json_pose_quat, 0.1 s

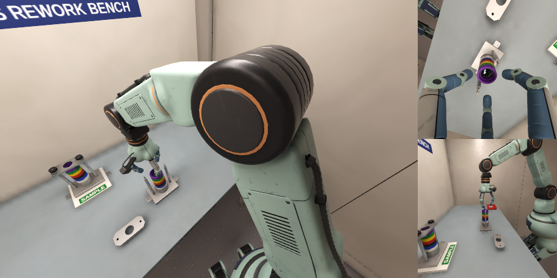R 435 229 1039, 1 1 -100, 93 36 1, 61, tips 0 -38 146, 33 19 146, -33 19 146. Base. Camera 46 174 1515, 64 -31 -70, -43 -90 0
{"arm": {"position": [0.435, 0.229, 1.039], "rotation": [0.002, 0.567, 0.824, 0.006], "gripper": 0.061, "thumb": [0.000, -0.038, 0.146], "index": [0.033, 0.019, 0.146], "middle": [-0.033, 0.019, 0.146]}, "base": [0.000, 0.000, 0.000]}

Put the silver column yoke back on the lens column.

{"arm": {"position": [0.419, 0.254, 1.051], "rotation": [0.002, 0.486, 0.874, 0.002], "thumb": [0.000, -0.038, 0.147], "index": [0.034, 0.020, 0.146], "middle": [-0.034, 0.020, 0.146]}}
